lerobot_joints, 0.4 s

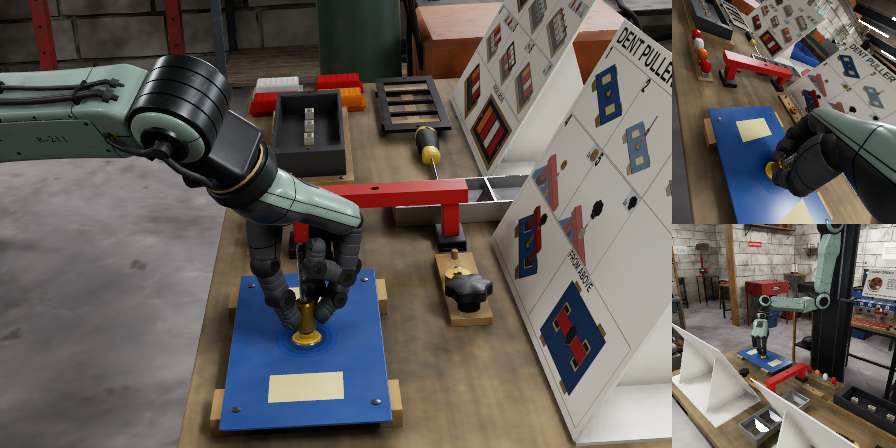R joints 42 -1 98 33 -81 -64, 463 -185 60, -1 0 -100, 93 36 -1, 10, tips 18 39 149, 31 67 150, 8 68 150, -13 52 67. Torso joints 838. Camera 261 -1073 534, 24 89 -39, 96 -28 -5
{"j1.pos": 41.8, "j2.pos": -1.2, "j3.pos": 98.4, "j4.pos": 32.5, "j5.pos": -80.6, "j6.pos": -63.7, "grip.pos": 9, "thumb_x.pos": 18.2, "thumb_y.pos": 38.8, "thumb_z.pos": 148.5, "index_x.pos": 31.5, "index_y.pos": 67.4, "index_z.pos": 150.1, "middle_x.pos": 8.1, "middle_y.pos": 68.2, "middle_z.pos": 150.0, "ring_x.pos": -13.3, "ring_y.pos": 51.9, "ring_z.pos": 67.0, "t1.pos": 837.9}

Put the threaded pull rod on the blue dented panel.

{"j1.pos": 36.2, "j2.pos": -8.8, "j3.pos": 105.9, "j4.pos": 18.7, "j5.pos": -64.6, "j6.pos": -32.1, "grip.pos": 0, "thumb_x.pos": 20.4, "thumb_y.pos": 50.2, "thumb_z.pos": 145.4, "index_x.pos": 28.9, "index_y.pos": 60.0, "index_z.pos": 147.6, "middle_x.pos": 7.7, "middle_y.pos": 62.9, "middle_z.pos": 147.7, "ring_x.pos": -13.2, "ring_y.pos": 52.0, "ring_z.pos": 67.0, "t1.pos": 837.9}
